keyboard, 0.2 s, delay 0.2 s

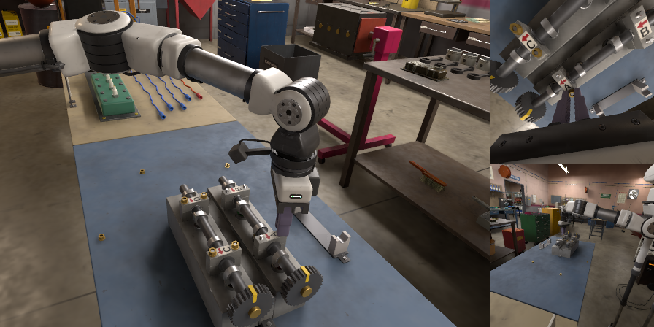R 89 404 457, 0 100 0, -4 0 100, 9. Base. Camera 530, 3 52 85, 100 -6 0

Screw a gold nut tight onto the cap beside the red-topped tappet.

> e24 x9
